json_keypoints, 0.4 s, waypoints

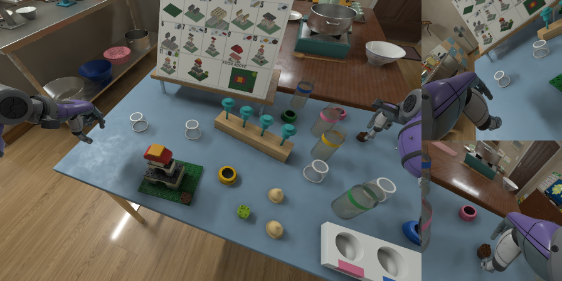R 583 -532 804, 0 0 -100, 83 -56 0, 31, tips 15 14 124, 15 77 125, 6 44 75, -10 40 66. L 531 340 859, 0 0 -100, -97 26 0, 27, tips 14 -18 124, 15 -76 125, 7 -43 74, -10 -41 66. Base. Head 0 52. Camera 170 0 1279, 62 0 -79, 0 -100 0
{"right": {"points": [583.6, -532.7, 923.9, 561.9, -518.2, 804.0, 604.5, -546.7, 803.8], "thumb": [15.3, 14.1, 124.5], "index": [15.2, 77.0, 125.2], "middle": [6.2, 43.8, 74.6], "ring": [-10.0, 40.0, 66.5]}, "left": {"points": [530.9, 340.0, 978.8, 508.6, 345.7, 858.7, 553.7, 333.5, 858.9], "thumb": [14.4, -17.8, 124.3], "index": [15.0, -75.7, 125.1], "middle": [6.5, -43.3, 74.3], "ring": [-9.8, -40.7, 65.6]}, "base": [0.0, 0.0, 0.000], "head": [-0.001, 0.906]}

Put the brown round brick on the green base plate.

{"right": {"points": [583.5, -532.4, 902.8, 566.1, -520.9, 782.9, 600.3, -543.8, 782.8], "thumb": [15.4, 21.3, 124.5], "index": [15.2, 70.3, 125.2], "middle": [6.2, 43.8, 73.6], "ring": [-10.0, 40.0, 65.5]}, "left": {"points": [530.6, 339.8, 978.5, 508.4, 345.4, 858.5, 553.6, 333.2, 858.6], "thumb": [14.5, -17.4, 124.3], "index": [15.0, -75.8, 124.9], "middle": [6.5, -43.3, 74.4], "ring": [-9.9, -41.0, 65.5]}, "base": [0.0, 0.1, 0.000]}
